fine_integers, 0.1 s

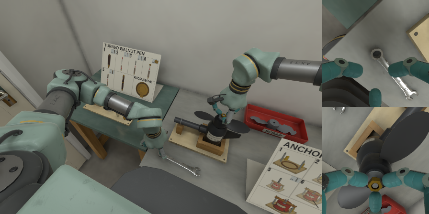R 536 -42 226, 0 0 -100, 98 19 0, 23, tips 0 -20 133, 17 10 132, -17 10 132. L 361 169 85, 10 -8 -99, 98 -15 11, 39, tips 0 28 133, 24 -14 132, -24 -14 132. Base. Head 25 48. Camera 98 35 692, 60 28 -75, 42 -91 0
53577,-4219,22562,20007,24192,-10,2315,0,-1986,13266,1664,985,13237,-1692,975,13238,36070,16909,8540,22951,19633,357,3916,0,2808,13251,2380,-1357,13221,-2351,-1379,13220,0,0,0,4371,8380

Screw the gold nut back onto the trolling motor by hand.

53579,-4234,22578,20107,24108,-36,2187,0,-1740,13272,1470,837,13234,-1503,885,13246,36066,16913,8538,22951,19632,360,3939,0,2803,13252,2369,-1358,13184,-2385,-1366,13186,2,4,1,4354,8377
